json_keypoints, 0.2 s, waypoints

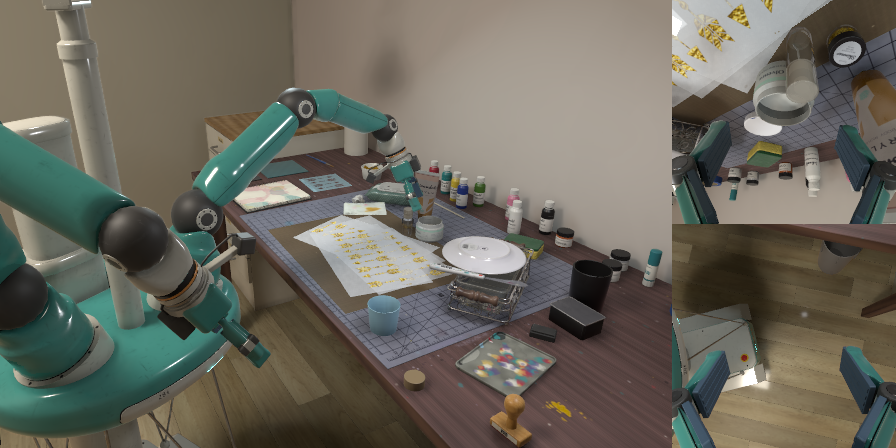R 452 -75 992, 11 50 -86, 98 -21 0, 95. L 310 767 889, 40 18 -90, -41 91 0, 90. Camera 910 -496 1443, -52 75 -41, 82 57 -1
{"right": {"points": [438.9, -135.3, 1095.0, 396.2, -62.9, 991.9, 508.2, -87.4, 992.0]}, "left": {"points": [262.5, 746.1, 997.2, 287.8, 817.6, 889.2, 333.0, 717.4, 889.3]}}

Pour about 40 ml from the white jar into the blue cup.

{"right": {"points": [438.9, -135.2, 1095.0, 396.2, -62.9, 991.9, 508.2, -87.4, 992.0]}, "left": {"points": [275.3, 751.3, 969.0, 300.6, 822.8, 861.0, 345.8, 722.6, 861.1]}}
